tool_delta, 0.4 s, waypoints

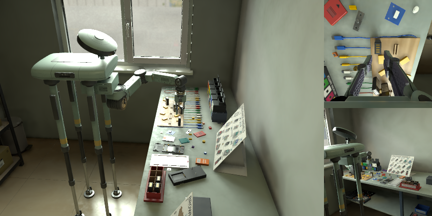R 136 926 1752, 0 100 0, -100 0 9, 31. Base. Camera 1809, 0 46 89, 100 0 0

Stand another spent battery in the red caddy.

R514500505500500500500 B500500500
